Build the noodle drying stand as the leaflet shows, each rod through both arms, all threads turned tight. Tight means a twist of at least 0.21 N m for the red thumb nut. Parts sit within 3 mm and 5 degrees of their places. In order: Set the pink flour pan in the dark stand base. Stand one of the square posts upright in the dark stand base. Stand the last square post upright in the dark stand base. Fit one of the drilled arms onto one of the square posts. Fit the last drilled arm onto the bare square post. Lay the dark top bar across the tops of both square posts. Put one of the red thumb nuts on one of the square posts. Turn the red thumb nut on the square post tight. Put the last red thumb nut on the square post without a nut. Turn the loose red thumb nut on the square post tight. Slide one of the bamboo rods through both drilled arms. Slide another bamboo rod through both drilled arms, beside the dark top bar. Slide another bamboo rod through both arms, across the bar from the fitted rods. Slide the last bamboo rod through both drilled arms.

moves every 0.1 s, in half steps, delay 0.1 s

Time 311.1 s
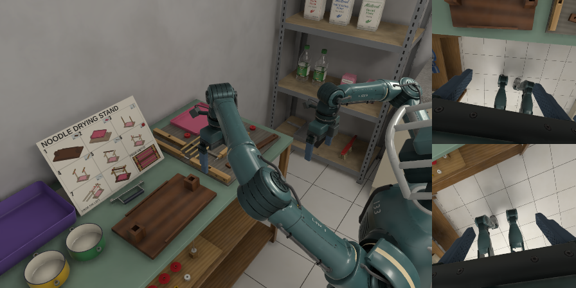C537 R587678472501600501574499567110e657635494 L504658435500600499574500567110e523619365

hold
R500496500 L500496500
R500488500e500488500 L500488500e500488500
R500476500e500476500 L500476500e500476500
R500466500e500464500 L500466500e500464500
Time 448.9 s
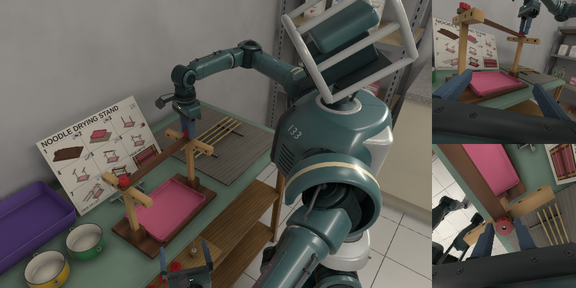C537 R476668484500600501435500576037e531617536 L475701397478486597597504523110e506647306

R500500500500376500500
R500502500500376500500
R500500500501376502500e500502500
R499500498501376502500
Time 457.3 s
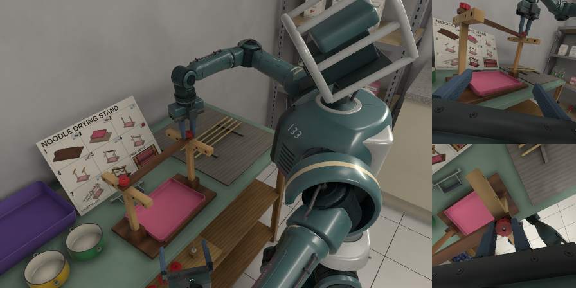C537 R476669484500600501588499548027e531616536 L475701397478486597597504523110e506647306

R500500500500624500500e502496501
R499500498500616500500
R499500498500576500500
hold
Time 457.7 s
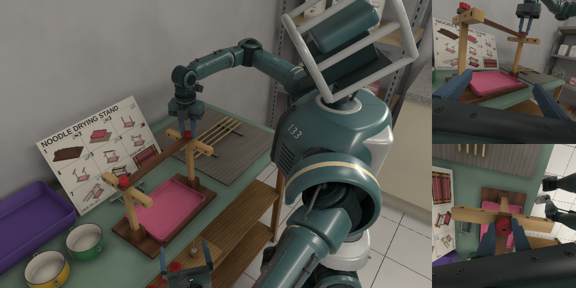C537 R476669484500600500594500467027e531615536 L475701397478486597597504523110e505647306

hold
hold
R502500499501452502510
R502500499501406502500e502498501
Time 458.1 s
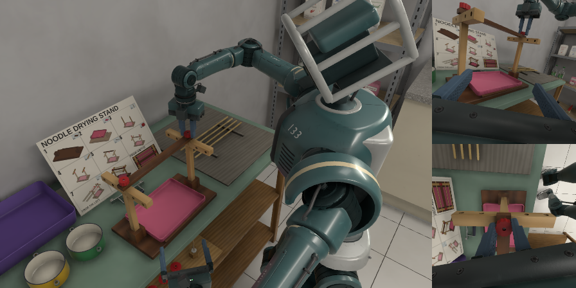C537 R476669484500600501594500465028e531615536 L475701397478486597597504523110e506647306

R502500501500384500500
R501500502500382500500
R498500501500380500500e500502500
R500500500500380500500
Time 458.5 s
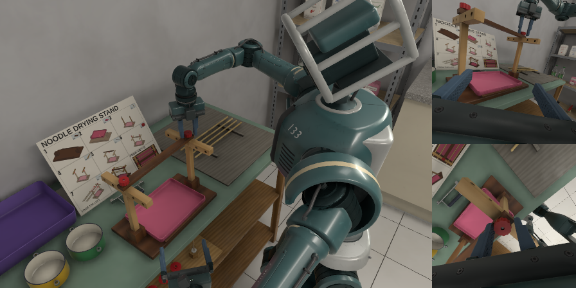C537 R476669484499600500589500545037e531616536 L475701397478486597597504523110e506647306

R500498500500380500500
R500500500500380500500e500498500
R498500501500382500500
R500500500500382500500
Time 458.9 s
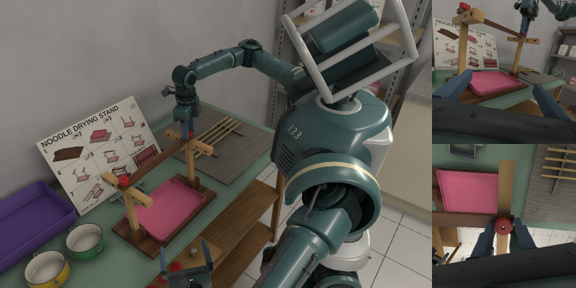C537 R476669484500600500524500597037e531616536 L475701397478486597597504523110e506647306

R500500500502380499500
R500500500501380502500
R500500500500380500500e500498500
R500500500500382500500
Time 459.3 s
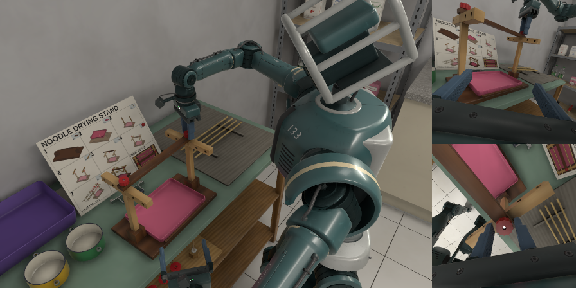C537 R476669484500600500443500582037e531617536 L475701397478486597597504523110e506647306

R499498498500382500500
R500500500500380500500
R500500500500380500500e500498500
R500500500500380500500
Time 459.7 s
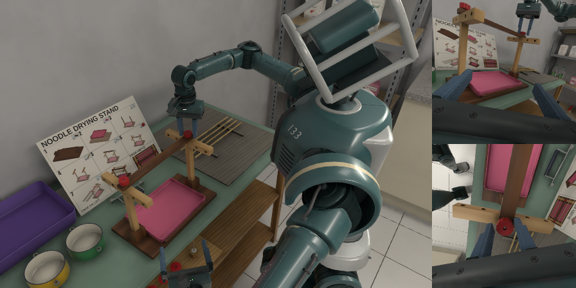C537 R476669484501600501401500510037e531618536 L475701397478486597597504523110e506647306

R500500500501380502500
R500500500501382502500
R500500500500382500500e500500500
R500500500502380499500
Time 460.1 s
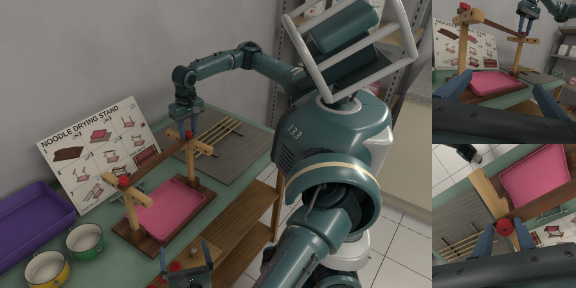C537 R476669484500600501427501432037e531618536 L475701397478486597597504523110e506647306

R500500500500380500500
R502500499500380500500e502500501
R500498500500382500500
R500498500500396500463
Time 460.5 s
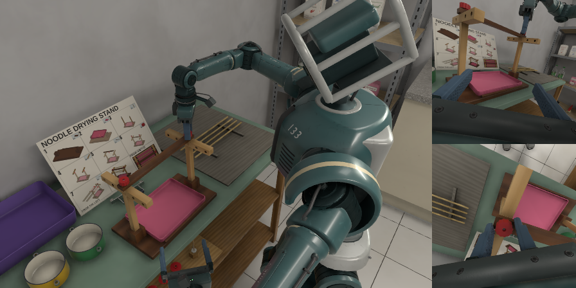C537 R476669484500600501504501400037e531618536 L475701397478486597597504523110e505647306

R500500500500478500500
R500500500500566500500e500496500
R500500500500612500500
R500500500500622500500
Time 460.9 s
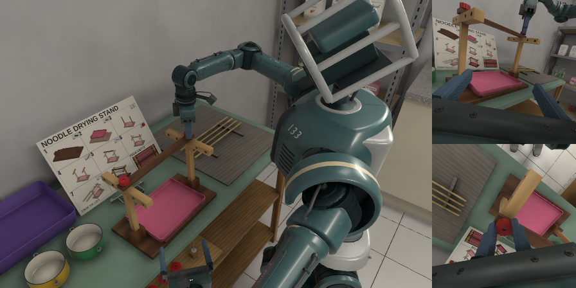C537 R476669484500600501503501400027e531618536 L475701397478486597597504523110e506647306

R500500500500624500500e500498500
R500500500500624500500
R500500500500624500500e497494497
R500500500500622500500
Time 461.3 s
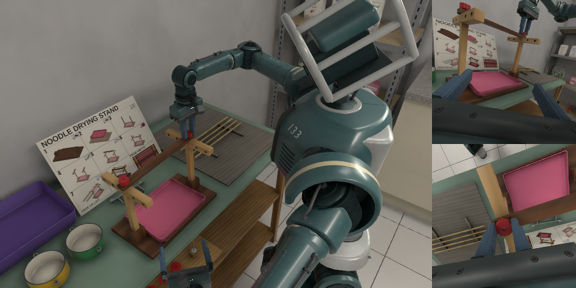C537 R476669484500600501424501435027e531618536 L475701397478486597597504523110e505647306

R500500500500622500500
R501500502499624498500e500496500
R501502502499624498500
R500502500499622498500
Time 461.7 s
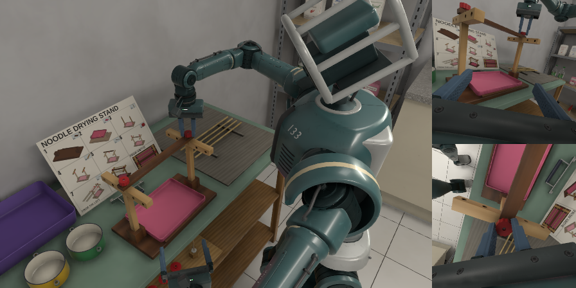C537 R476669484500600501401500517027e531617536 L475701397478486597597504523110e506647306

R502502499499622498500e500498500
R502502499499624498500
R502502499500624500500
R502502499498624499500e502498501
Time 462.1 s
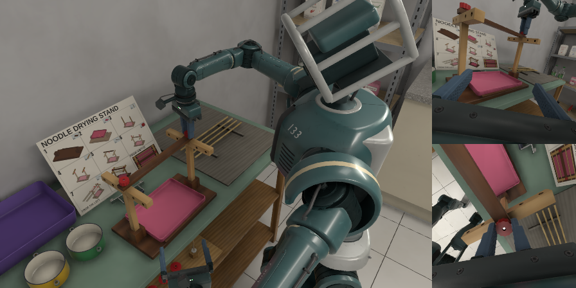C537 R476669484500600501450499587027e531617536 L475701397478486597597504523110e505647306

R502502499498622499500
R502502499498622499500
R502502499498624501500e505496503
R502502499498616501500
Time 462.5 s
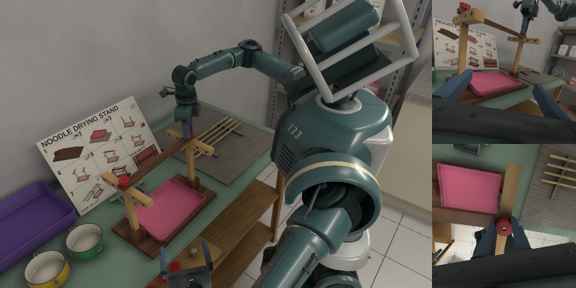C537 R476669485500600501535499594027e531616536 L475701397478486597597504523110e505647306

R500502500498574499500
R499502498498530499500
hold
hold
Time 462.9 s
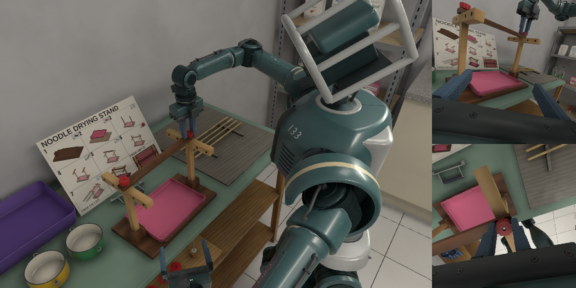C537 R476669485500600501573500569027e531616536 L475701397478486597597504523110e506647306

R499502498498544501500
R499502496498584501500
R499502496498568501500
R499502496498528501500
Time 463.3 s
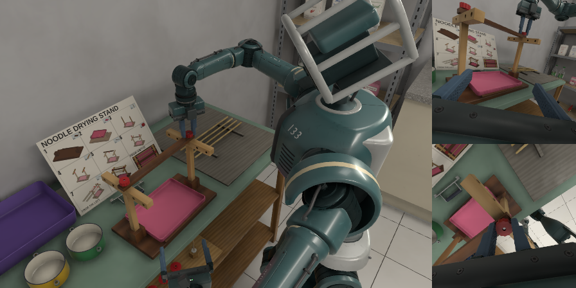C537 R476669485500600501592500539027e531616536 L475701397478486597597504523110e506647306

hold
hold
R499502496498540501500e502494501
R497502497498572501500
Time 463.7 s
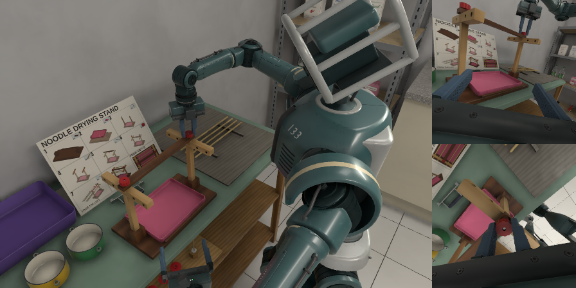C537 R476669485499600501595500532027e531616536 L475701397478486597597504523110e506647306

R497502497498558501500
R497502495498524501500
hold
hold
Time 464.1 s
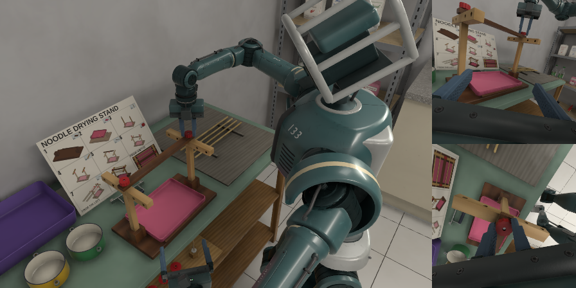C537 R476669485499600501600501500027e531615536 L475701397478486597597504523110e506647306

R499500498500500500500
hold
hold
hold
R500500500
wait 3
R500500500500500500513
hold
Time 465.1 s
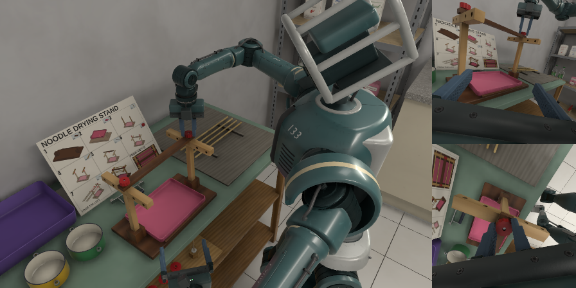C537 R476669485499600501600501500027e531615536 L475701397478486597597504523110e506647306

hold
hold
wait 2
R499478498
R501458502498500501479
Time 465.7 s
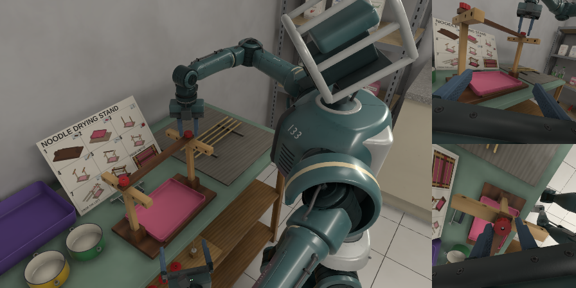C537 R476669485499600501600501500040e531615536 L475701397478486597597504523110e506647306

R505462517
R509482541500500500500
R515506575500502500500
R522524602500504500500
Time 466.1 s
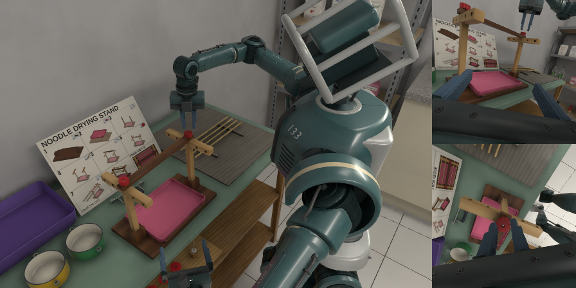C537 R477662488499600500600501500019e534613538 L475701397478486597597504523110e506647306

R532536614498508499500
R534542613496514499500
R535546611494518500500e586512527
R539548610493520498500e578512521
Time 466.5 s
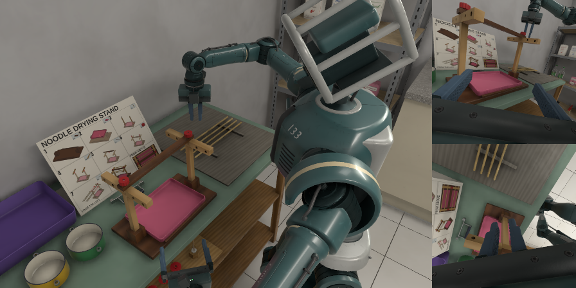C537 R483669511500600498600500494019e550618546 L475701397478486597597504523110e506647306

R541546609495520497500
R544548606495522497500
R546550606496524499500
R548550605498524499500
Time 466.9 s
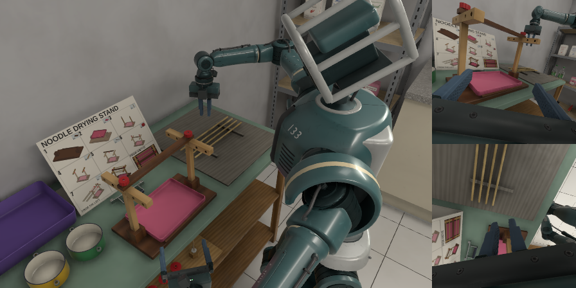C537 R491679534501600494598498479019e565621549 L475701397478486597597504523110e506647306

R552550602499524498500
R553550600499522498500
R557552601501522498500
R561552600503522497500
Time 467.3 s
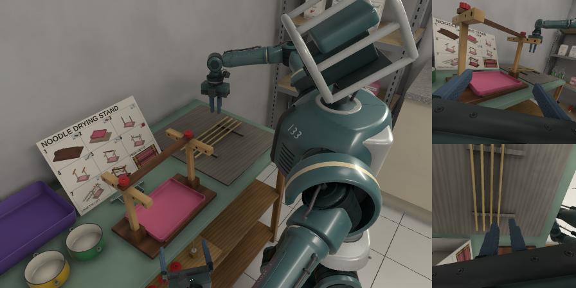C537 R502689555501600492593496463019e576623550 L475701397478486597597504523110e506647306

R565552597506522498500
R568552594506522500500
R571554591506520500500
R572554587508518500500
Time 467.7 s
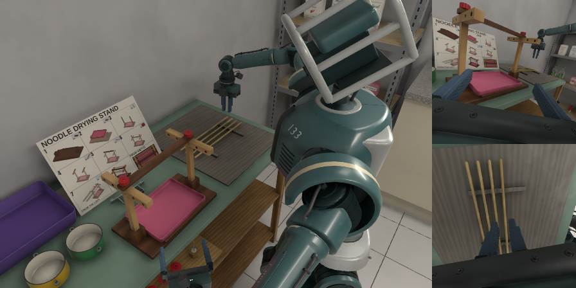C537 R516700576501600495586497448019e581623550 L475701397478486597597504523110e506647306

R569552573508516500500
R563548558506512500500
R540544535504508501500
R517540516504504499500
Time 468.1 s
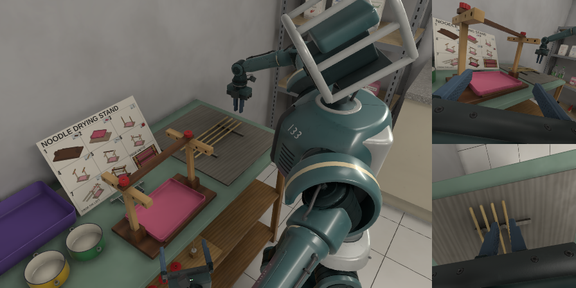C537 R530711592500600499579499439019e583624549 L475701397478486597597504523110e506647306

R503524503
hold
hold
hold
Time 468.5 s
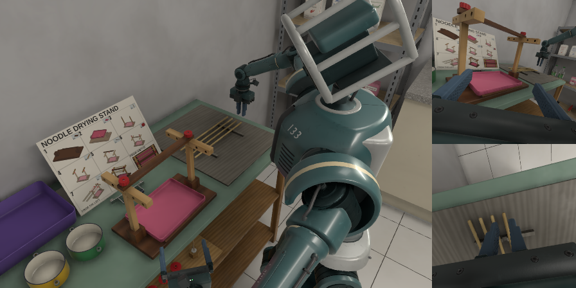C537 R533717594501600501578500438019e581625549 L475701397478486597597504523110e506647306

hold
R498500499
hold
hold
hold
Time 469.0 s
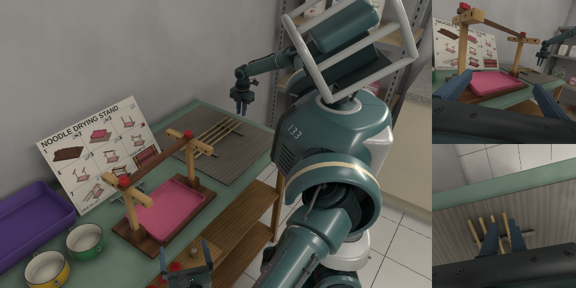C537 R532716594501600501578500438019e581625549 L475701397478486597597504523110e506647306

R498520501
R500540500
R500548500
R500544500
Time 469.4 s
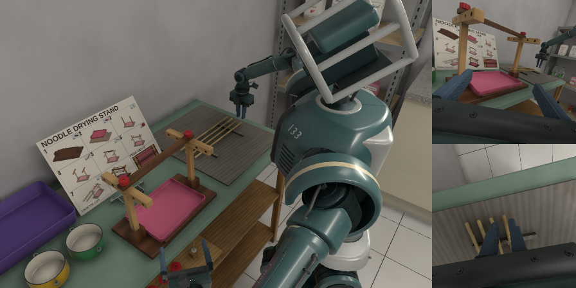C537 R532722594501600501578500438019e579626550 L475701397478486597597504523110e506647306

R500536500
R502528499e480506501
R500520500
R498512501
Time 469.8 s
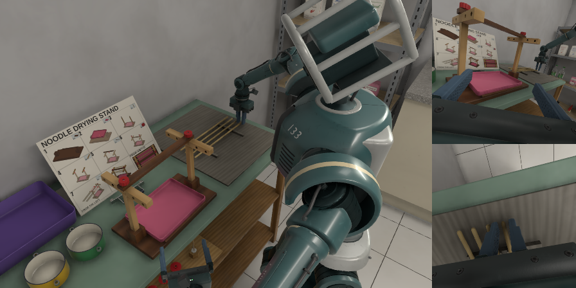C537 R532729594501600501579500438019e575629549 L475701397478486597597504523110e506647306

R502508499
hold
hold
R500500500500500500481
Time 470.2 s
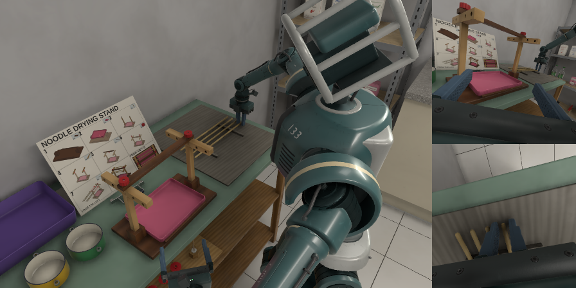C537 R532730594501600501579500438019e573630549 L475701397478486597597504523110e506647306

hold
hold
hold
hold
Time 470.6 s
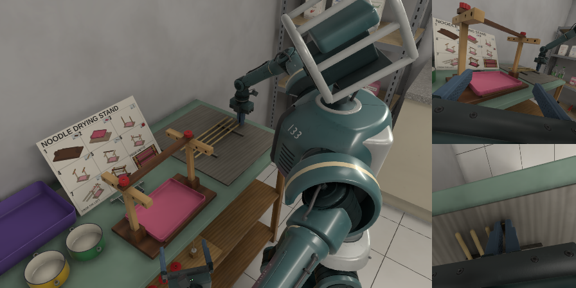C537 R532730594501600501579500438006e573630549 L475701397478486597597504523110e506647306

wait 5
R499468498
R497432497
R491400490498500501500
R482388480497500497500
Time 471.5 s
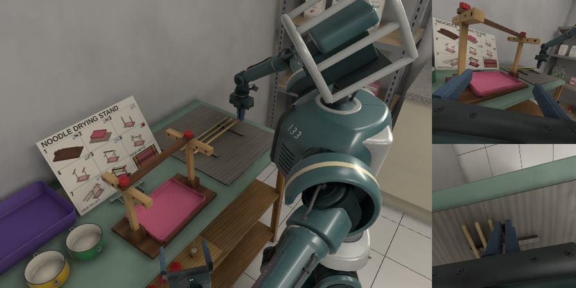C537 R532721593501600501578500438006e577627550 L475701397478486597597504523110e506647306

R476382471498500492500
R471384462497498490500
R466388455498496492500
R460394450497496497500
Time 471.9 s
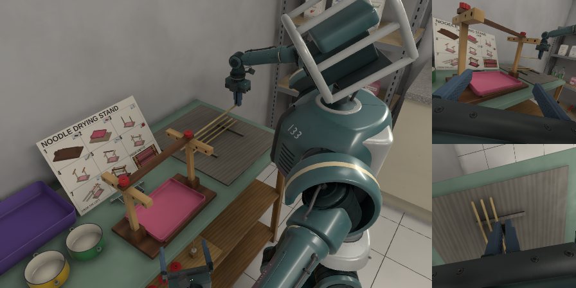C537 R527697587505600500579496438006e586622549 L475701397478486597597504523110e506647306

R457406445499496504500
R456420443503496510500
R462450450502498508500
R470478462499498504500
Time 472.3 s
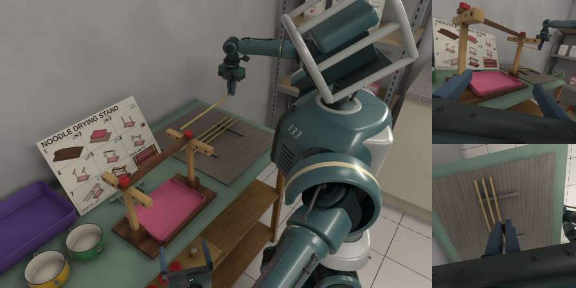C537 R518678575501600501580499440006e588621549 L475701397478486597597504523110e506647306

R482496478
hold
hold
hold
hold
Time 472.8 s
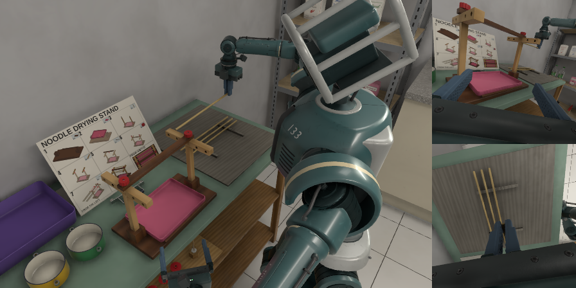C537 R515677571500600500581500441006e587621549 L475701397478486597597504523110e506647306

R497502497
R494502493
R491500490
R491500490500502500500
R493500489
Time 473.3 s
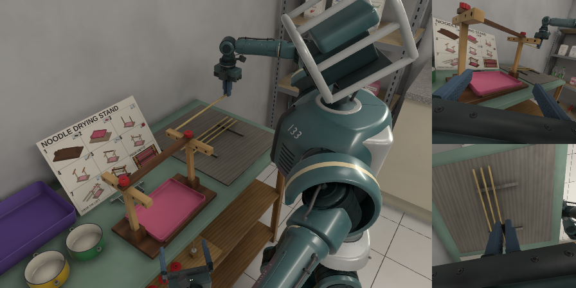C537 R513677570500600500581500441006e586621549 L475701397478486597597504523110e506647306

R494500491
R492500492
R491500490
R493500489
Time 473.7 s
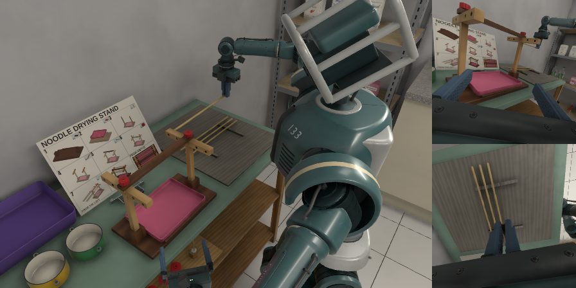C537 R512677568500600500580500440006e585621549 L475701397478486597597504523110e506647306

R494500491
hold
hold
hold
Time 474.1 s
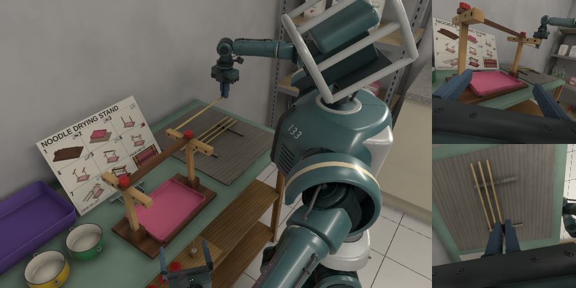C537 R511677567500600500580500440006e584621549 L475701397478486597597504523110e506647306

R487500483
R474500463
R459500445
R452500436
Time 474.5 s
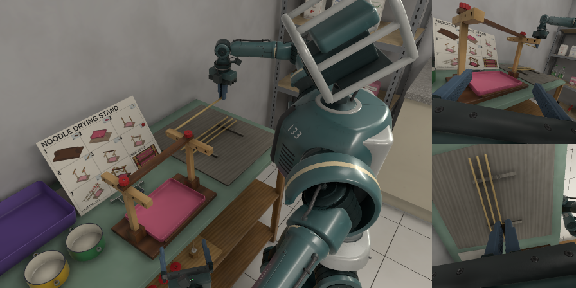C537 R507677562500600500580500440006e582621549 L475701397478486597597504523110e506647306

R446500429
R446500427e449494501 Le500502500
R443498424
R443498426
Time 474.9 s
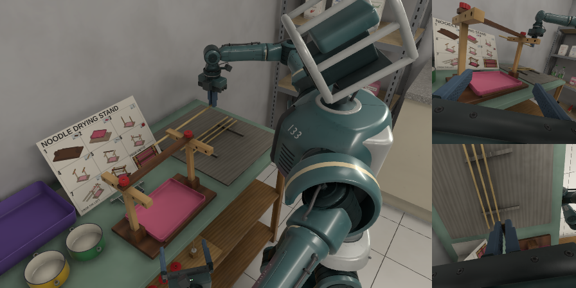C537 R496677547500600501580500440006e573621550 L475701397478486597597504523110e506647306

R445500425
R443500426
R443500424
R443500426
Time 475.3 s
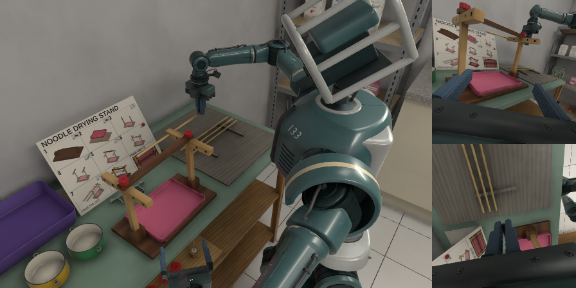C537 R484677531500600501580500440006e559621548 L475701397478486597597504523110e506647306

R447500431
R452500436
R462500448
R471500462e465496484
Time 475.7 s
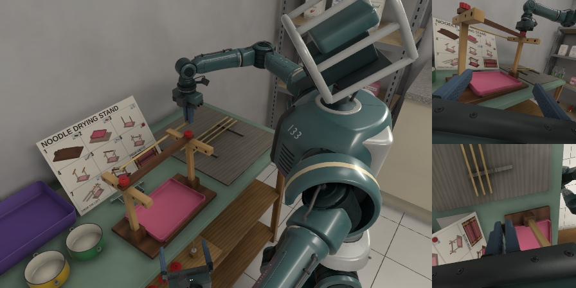C537 R474677517500600501580500440006e545621544 L475701397478486597597504523110e506647306

R485500481e481492491
hold
hold
hold
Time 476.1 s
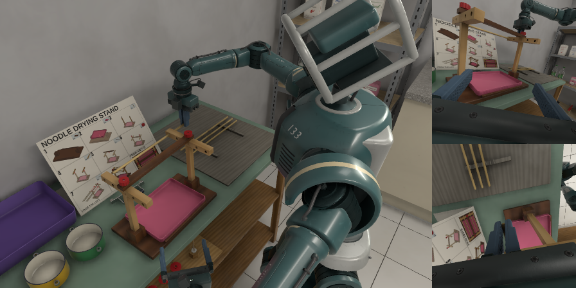C537 R471677513500600501580500440006e541620542 L475701397478486597597504523110e506647306

hold
R497500497
R494500493
R491500490
R493500489
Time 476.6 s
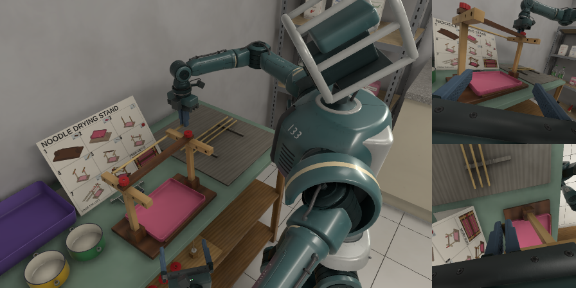C537 R470677512500600500580501440006e540620541 L475701397478486597597504523110e506647306

R494500491
R494500491
R491500490
R491500490
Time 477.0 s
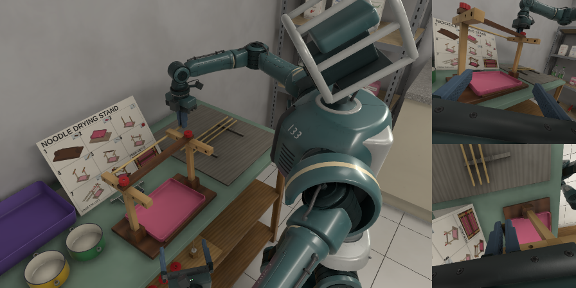C537 R469677510500600501580501440006e538620540 L475701397478486597597504523110e506647306

R494500493
R497500497
R499500498
hold
